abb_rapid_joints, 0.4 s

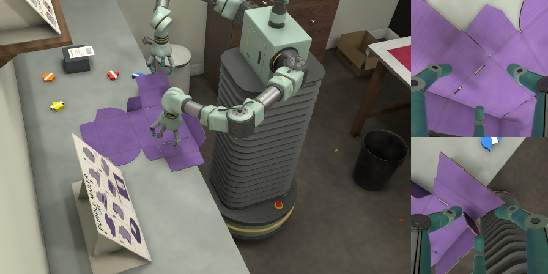R joints 110 43 -110 115 -107 93 33, 447 -202 998, 0 1 -100, -99 -13 0, 58, tips 0 -38 146, 32 18 146, -32 18 146. L joints 92 36 -100 96 -107 81 20, 525 127 927, 2 -23 -97, 96 -26 8, 95, tips 0 56 146, 48 -28 147, -48 -28 146. Torso joints 376. Base. Camera 933 1374 2269, -29 -63 -72, -93 36 6
T_ROB_R: MoveAbsJ [109.9,43.2,-110.3,115.1,-107.3,92.9,32.9], vmax, fine, tool0;
T_ROB_R: g_MoveTo 58.4;
T_ROB_R: Set_thumb [0.0,-38.4,145.9];
T_ROB_R: Set_index [31.8,18.5,145.8];
T_ROB_R: Set_middle [-31.7,17.9,146.0];
T_ROB_L: MoveAbsJ [91.6,35.6,-100.2,96.2,-107.1,81.3,19.9], vmax, fine, tool0;
T_ROB_L: g_MoveTo 94.8;
T_ROB_L: Set_thumb [0.0,55.5,146.5];
T_ROB_L: Set_index [47.9,-27.6,146.6];
T_ROB_L: Set_middle [-47.9,-27.9,146.4];
Set_torso [376.4];
Set_base [0.0,0.0,0.0];

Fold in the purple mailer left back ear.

T_ROB_R: MoveAbsJ [104.6,27.0,-105.2,111.1,-108.6,92.7,53.0], vmax, fine, tool0;
T_ROB_R: g_MoveTo 63.9;
T_ROB_R: Set_thumb [0.0,-40.2,146.1];
T_ROB_R: Set_index [34.8,20.2,146.2];
T_ROB_R: Set_middle [-34.8,19.5,146.4];
T_ROB_L: MoveAbsJ [80.6,41.6,-86.9,73.9,-82.6,77.4,-26.9], vmax, fine, tool0;
T_ROB_L: g_MoveTo 94.6;
T_ROB_L: Set_thumb [0.0,55.5,146.6];
T_ROB_L: Set_index [48.0,-27.5,146.9];
T_ROB_L: Set_middle [-47.6,-27.7,146.3];
Set_base [0.1,0.0,0.0];
